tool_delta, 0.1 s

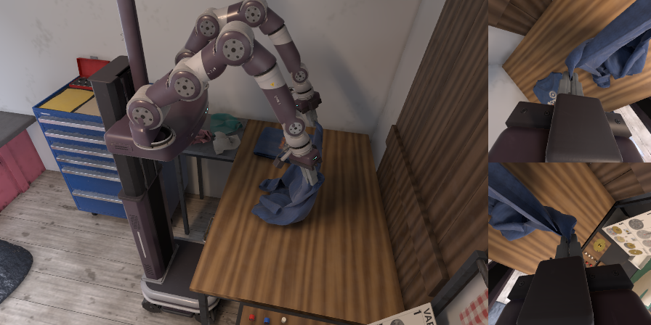R 243 679 746, 39 92 -7, 58 -30 -76, 6. L 310 680 1099, 39 92 -7, -82 30 -49, 4. Base. Camera 1865, 2 64 77, 100 -3 0

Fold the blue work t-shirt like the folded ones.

R523529523491508500499 L524473523509508500496 B500500500
